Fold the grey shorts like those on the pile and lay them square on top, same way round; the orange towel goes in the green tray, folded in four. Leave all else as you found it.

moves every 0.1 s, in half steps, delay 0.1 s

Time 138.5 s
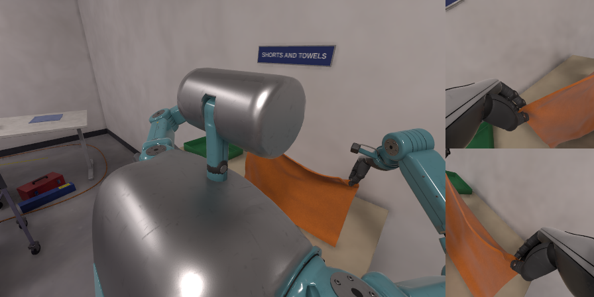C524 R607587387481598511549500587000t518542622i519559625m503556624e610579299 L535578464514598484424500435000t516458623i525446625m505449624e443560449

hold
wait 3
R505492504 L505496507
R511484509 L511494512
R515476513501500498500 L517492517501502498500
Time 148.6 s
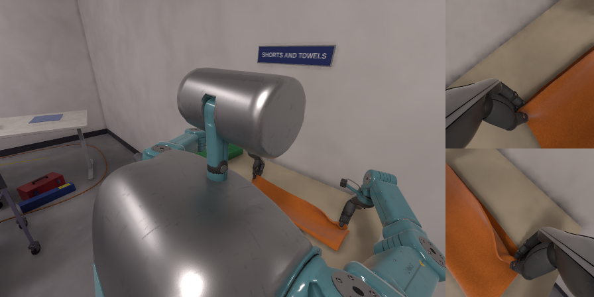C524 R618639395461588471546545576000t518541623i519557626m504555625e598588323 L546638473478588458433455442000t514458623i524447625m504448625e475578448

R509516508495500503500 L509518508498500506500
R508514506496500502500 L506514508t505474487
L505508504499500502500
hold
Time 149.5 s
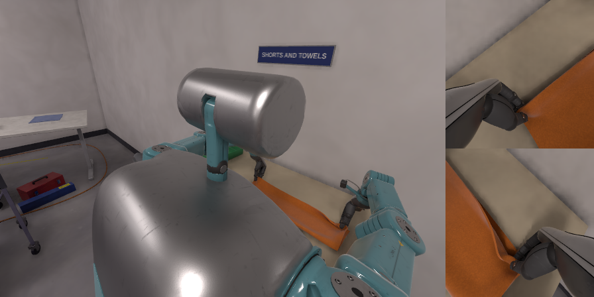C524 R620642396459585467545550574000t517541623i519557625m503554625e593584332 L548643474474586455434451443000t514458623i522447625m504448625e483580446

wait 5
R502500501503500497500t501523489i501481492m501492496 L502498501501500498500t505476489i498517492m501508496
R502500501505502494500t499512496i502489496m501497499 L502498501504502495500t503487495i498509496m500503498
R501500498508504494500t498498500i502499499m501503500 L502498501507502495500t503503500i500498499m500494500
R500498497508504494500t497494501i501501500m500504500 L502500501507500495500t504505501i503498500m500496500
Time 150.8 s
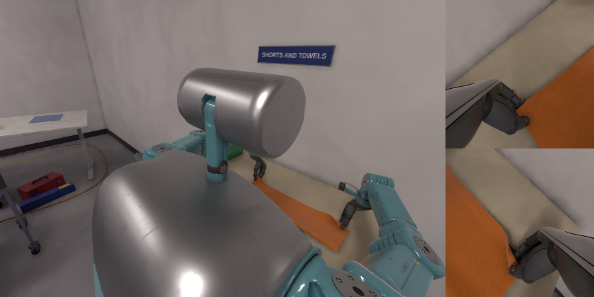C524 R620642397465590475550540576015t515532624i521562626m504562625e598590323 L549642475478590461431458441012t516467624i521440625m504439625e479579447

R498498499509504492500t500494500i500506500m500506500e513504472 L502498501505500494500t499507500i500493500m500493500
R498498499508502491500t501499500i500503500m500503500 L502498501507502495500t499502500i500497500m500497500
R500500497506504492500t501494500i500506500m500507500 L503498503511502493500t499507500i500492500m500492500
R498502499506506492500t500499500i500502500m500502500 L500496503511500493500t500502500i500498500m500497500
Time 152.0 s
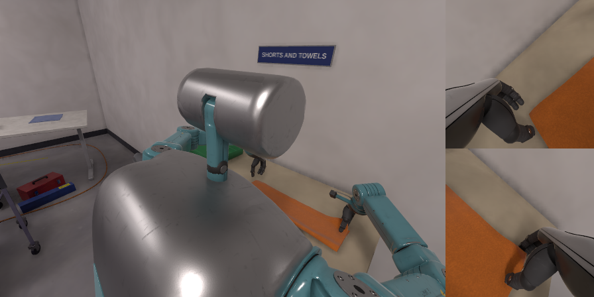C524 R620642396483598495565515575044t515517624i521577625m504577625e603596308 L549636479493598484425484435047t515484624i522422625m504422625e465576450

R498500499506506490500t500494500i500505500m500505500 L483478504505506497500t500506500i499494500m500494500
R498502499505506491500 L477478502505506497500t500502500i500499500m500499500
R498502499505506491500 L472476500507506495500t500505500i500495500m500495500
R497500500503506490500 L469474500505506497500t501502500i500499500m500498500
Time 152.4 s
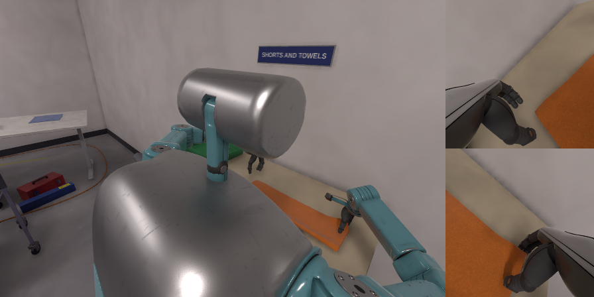C524 R620642396490600500569507572053t515513624i521581625m504581625e603598306 L545631480495599490422490438056t515489624i521417625m504417625e458575451

R497500500503506490500 L464474499505506497500t501504500i500496500m500496500
R498500499502506491500 L463474498505506497500t500502500i500499500m500499500
R498500499502506491500 L459474496505506497500t500504500i500496500m500497500
R498500499502506491500 L457472495505504497500t500502500i500498500
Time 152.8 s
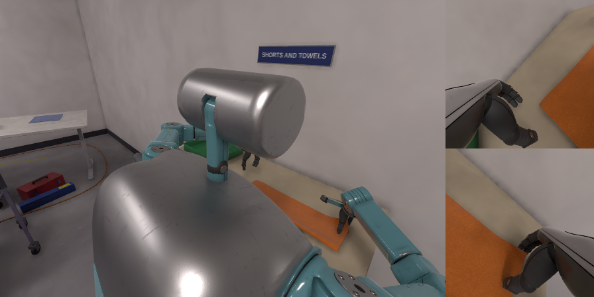C524 R620643396498600502572500569056t515511624i521582625m504582625e602599305 L538626480498600495419495441063t515492624i521414625m504414625e449573450

R497502500502506491500 L456472497504504498500t500503500i500497500m500497500
R497502500502506491500 L459474496504506498500
L473484498
hold
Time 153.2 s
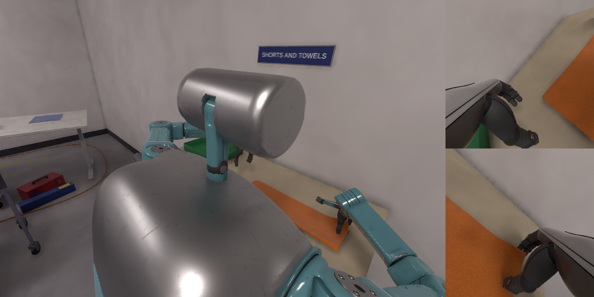C524 R620643396504600504575494565056t515511624i521582625m504582625e602600305 L529620479500600499417499444068t515495624i521411625m504411625e438571448

L500500500
hold
hold
R517486514501496498500t500498500i500502500m500502500
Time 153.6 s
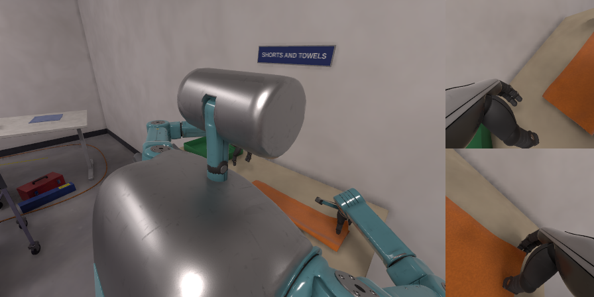C524 R620643396505600504576494565056t515511624i521582625m504582625e602600305 L527619479500600499417499445069t515495624i521411625m504411625e437570448

R529472527501492498500
R518466523498486499500t500497500i500503500m500503500
R500466513496480499500
R485464511496474499500t501497500i500503500m500503500
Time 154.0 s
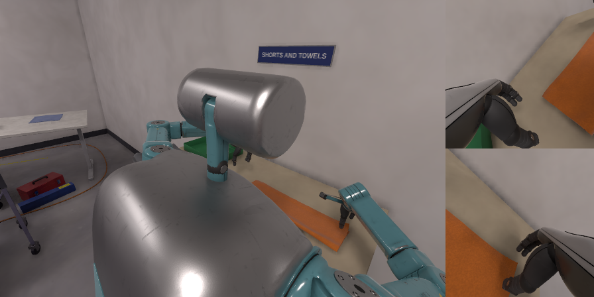C524 R623638400505600505571493570060t515509624i521584625m504584625e602597308 L527619479500600499417499445069t515495624i521411625m504411625e437570448

R477464518497472497500
R471468522496472499500t500497500i500503500m500503500
R465472526496472499500t500498500
R465482526497470497500t500498500i500503500m500502500e501480517
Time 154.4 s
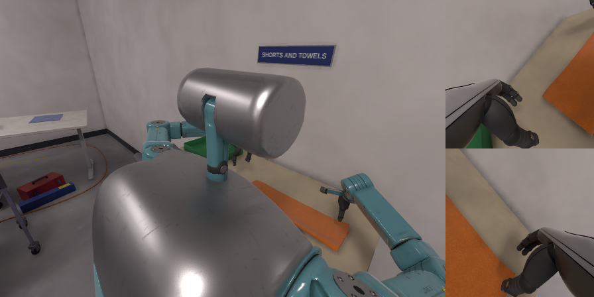C524 R619631404506600502556495583065t515507624i521587625m504587625e603593310 L527619479500600499417499445069t515495624i521411625m504411625e437570448

R468492523497468497500i500502500
R468498520497468497500
R463500519498466496500t500499500
R462502517500466494500
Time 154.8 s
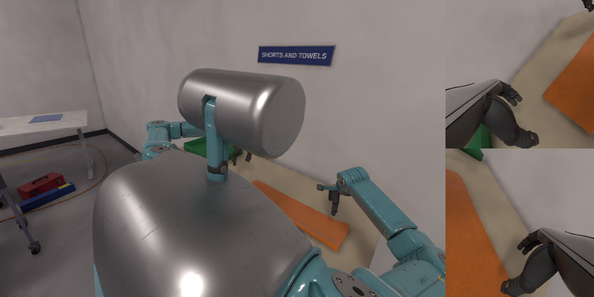C524 R611628409508600501535496594069t515505624i521589625m504589625e603590313 L527619479500600499417499445069t515495624i521411625m504411625e437570448

R462502517500466494500
R460502516500464494500
R459502515501464496500
R459504515501466496500
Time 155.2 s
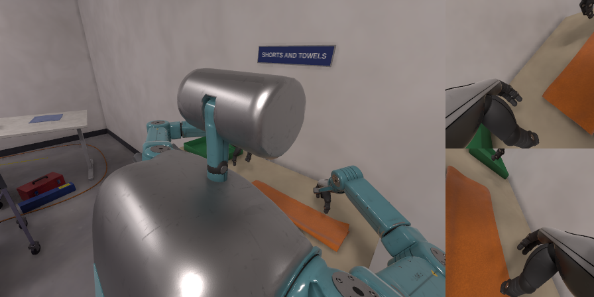C524 R603628413512599503509496599070t515505624i521589625m504589625e602590315 L527619479500600499417499445069t515495624i521411625m504411625e437570448

R459506515498466496500
R460506516498466496500
R460504516500466494500
R462506515500468494500
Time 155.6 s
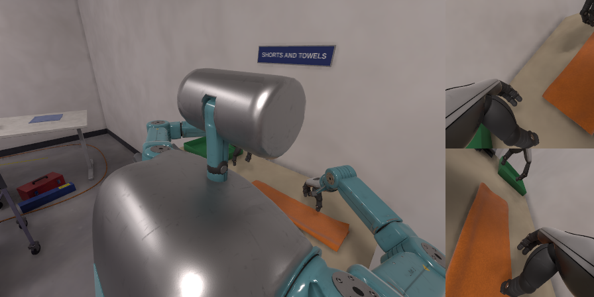C524 R594629416514599506483496598070t515504624i521589625m504589625e600590319 L527619479500600499417499445069t515495624i521411625m504411625e437570448

R463506516500468494500
R465508517500468497500
R467508517500470497500
R470508517498472496500
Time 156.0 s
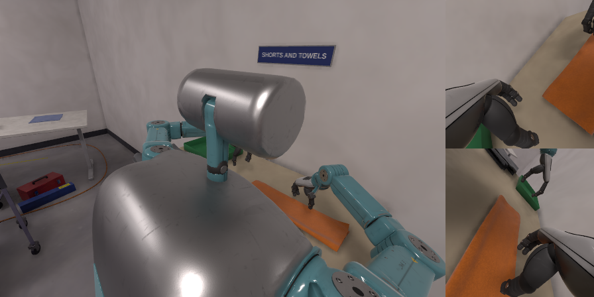C524 R586631420516598510459497591070t515504624i521589625m504589625e597590323 L527619479500600499417499445069t515495624i521411625m504411625e437570448

R473508517500474494500
R475508518500474497500
R477512518500476497500
R481524516500478497500
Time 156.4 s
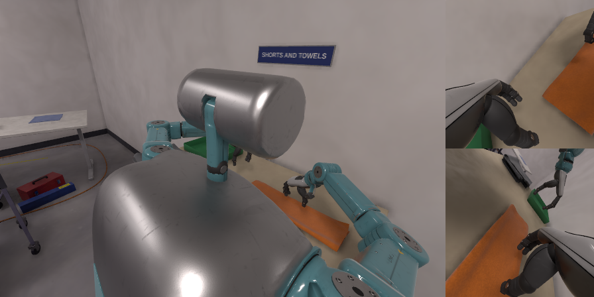C524 R580633423516598512441499581070t515504624i521589625m504589625e593590329 L527619479500600499417499445069t515495624i521411625m504411625e437570448

R484534513500480500500
R489524509500488500500
R496508505500496500500
R500500500
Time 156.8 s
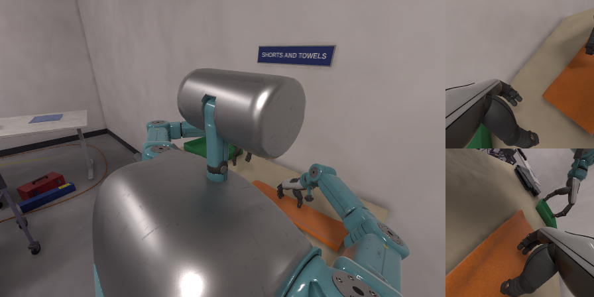C524 R576638426515598514431500572070t515504624i521589625m504589625e589592333 L527619479500600499417499445069t515495624i521411625m504411625e437570448

hold
R501502498t500498500i500502500m500503500
R500512500
R498522499t500497500i500502500
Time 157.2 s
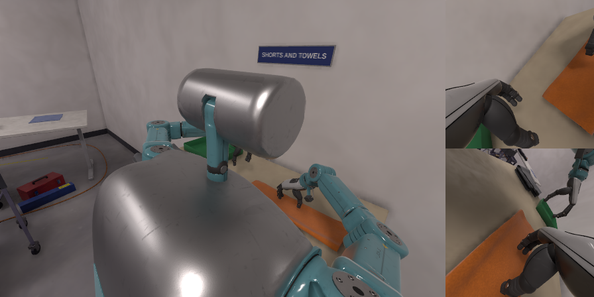C524 R577638426515598514431500572071t515504624i521590625m504590625e589592333 L527619479500600499417499445069t515495624i521411625m504411625e437570448

R498528499t500497500i500503500m500503500
R498526499
R497516500
hold
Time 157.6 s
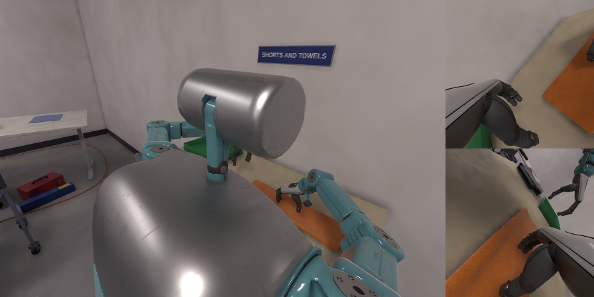C524 R576644426515598514431500572078t515501625i522593625m504593625e588595333 L527619479500600499417499445069t515495624i521411625m504411625e437570448

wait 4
R500502500
R502504501
R502506501
R502508501
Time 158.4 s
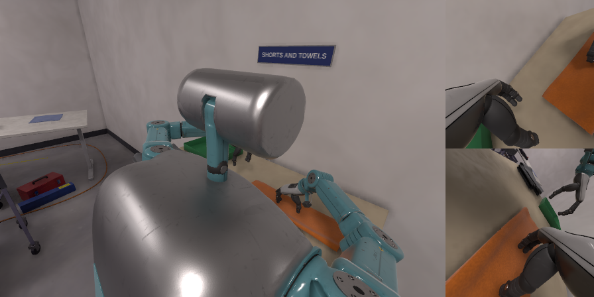C524 R576644426515598514431500572078t515501625i522593625m504594625e587595333 L527619479500600499417499445069t515495624i521411625m504411625e437570448

R502508501
R502508501
Ri499500500
R501506498
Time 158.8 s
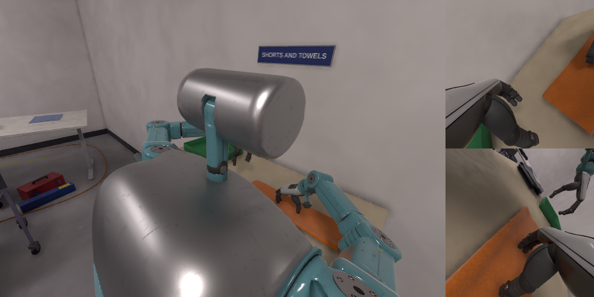C524 R576645426515598515431500572078t515500624i522593625m504594625e587595333 L527619479500600499417499445069t515495624i521411625m504411625e437570448

R501508498
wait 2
R503508500
hold
Rm501500500
hold
Ri500499500
R501510498
Ri501499500
Rt500503500i501497500m500497500
Rt500505500i500495500m500495500
Rt500508500i500494500
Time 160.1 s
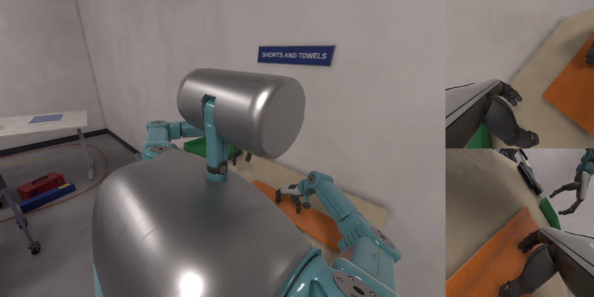C524 R576645427515598515431500572077t515500624i521593625m504592625e587596333 L527619479500600499417499445069t515495624i521411625m504411625e437570448

Rt500505500i500493500m500495500
Rt501507500i500491500m500493500
Rt501512500i500493500m500489500
Rt501513500i500491500m500493500
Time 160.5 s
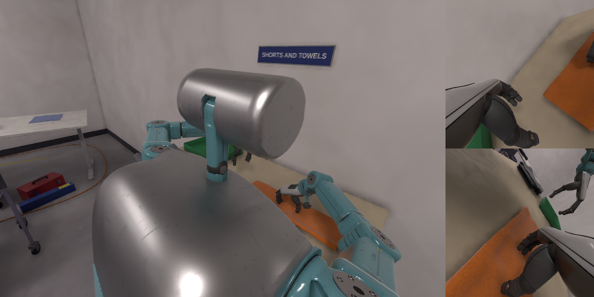C524 R576645427515598515431500572066t514505624i521586625m504586625e587596333 L527619479500600499417499445069t515495624i521411625m504411625e437570448

Rt501512500i500488500m500491500
Rt501511500i500487501m500493500
R501510498t501510500i501488500m500489500
Rt501510500i501489500m500494500
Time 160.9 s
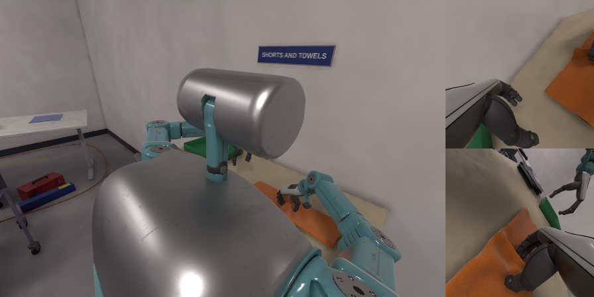C524 R576645427515598515431500572044t514517624i520576625m504575625e587596333 L527619479500600499417499445069t515495624i521411625m504411625e437570448

Rt501510500i501489500m500491500
Rt501510500i500493500m500493500
R503510497t501511500i500490500m500489500
Rt501505500i500493500m500495500
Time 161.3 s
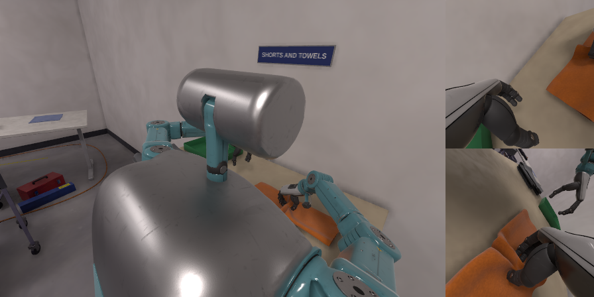C524 R576645427515598515431499572026t514525625i521567626m504566626e587596333 L527619479500600499417499445069t515495624i521411625m504411625e437570448

Rt501506500i500493500m500494500
Rt501501499i500497499m500494499
hold
R503510497m500493499
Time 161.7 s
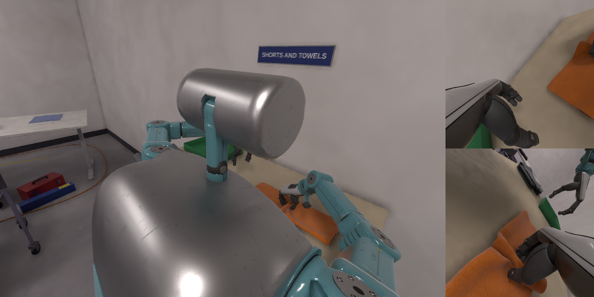C524 R576645427515598515431499572019t514527625i521562626m504560626e587596333 L527619479500600499417499445069t515495624i521411625m504411625e437570448

hold
Ri500499500m500494499
Rm500493499
Rt501506499i500497499m500497498
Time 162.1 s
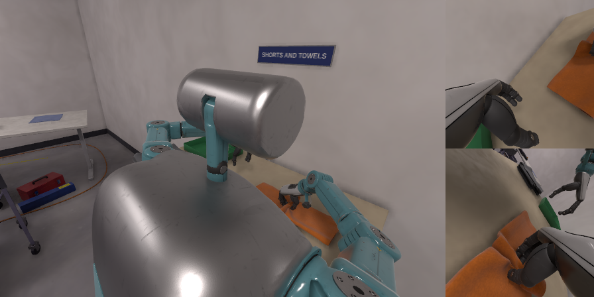C524 R576645427515598515431499572018t514526624i521562625m504557626e587596333 L527619479500600499417499445069t515495624i521411625m504411625e437570448

Rt502518496i499489497m500493497
Rt504529490i499483493m500490494
Rt504531488i499482492m500489494
Ri500484493m501488494
hold
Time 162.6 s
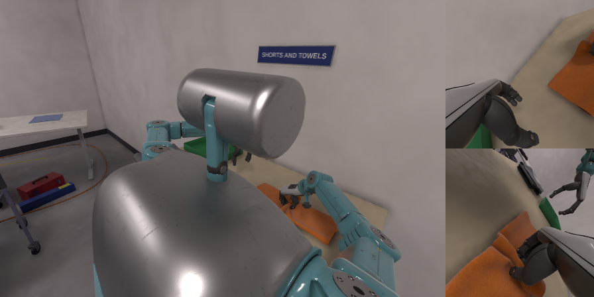C524 R576645427515598515431500572009t513532623i520557624m503555625e587596333 L527619479500600499417499445069t515495624i521411625m504411625e437570448

R501508498500500500500
Rt504527489
Ri498484494m500487494
Rt504528489
hold
Ri498483493m501486494
Rt505529488
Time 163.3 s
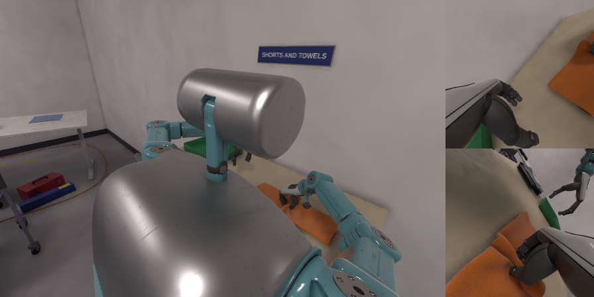C524 R576645427515598516431499572008t514532624i521556624m503555626e587596333 L527619479500600499417499445069t515495624i521411625m504411625e437570448

Rt505530488
hold
hold
R504504498i502483493
R504498498
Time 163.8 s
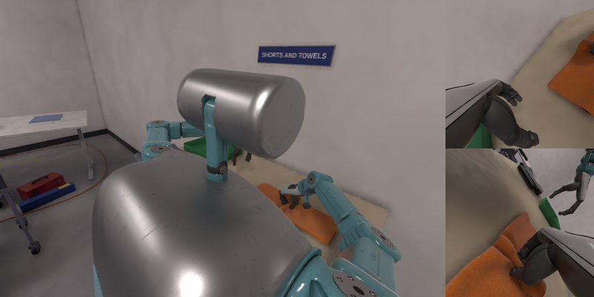C524 R576645427515598516430499572008t512532624i517555624m502554626e587596333 L527619479500600499417499445069t515495624i521411625m504411625e437570448

R503490497
R501484498t506531488m502487494
R500476500i503482492
R500472500m503487494
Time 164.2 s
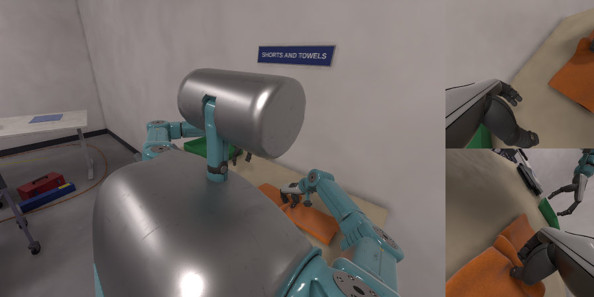C524 R576643426515598515431500572008t512532624i517555625m502553626e588595333 L527619479500600499417499445069t515495624i521411625m504411625e437570448

R500470500m504486494
R498468499t504532487m503486493
R498466499497500500500
R501464498i494484493m500485492
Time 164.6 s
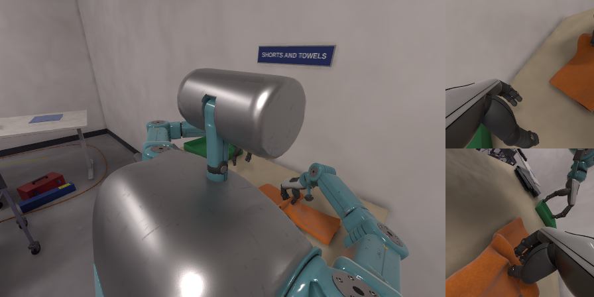C524 R576636426515598515431500572007t516531624i526553624m503553627e589592333 L527619479500600499417499445069t515495624i521411625m504411625e437570448

R500466500t502533487
R500468500
R498468499t503534486i495482492
R498472499m504486493
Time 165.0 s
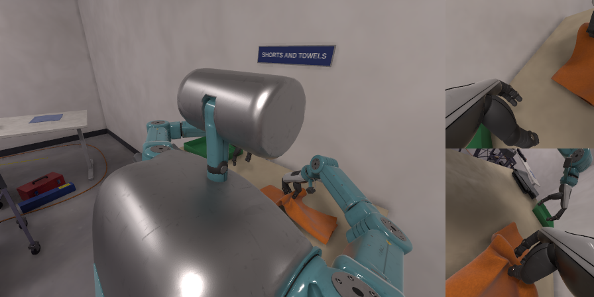C524 R576629426515598514431500572007t516531625i524554625m501552626e590589334 L527619479500600499417499445069t515495624i521411625m504411625e437570448

R500474500t503534486i496481491
R500478500
R500482500
R501488498m501485492
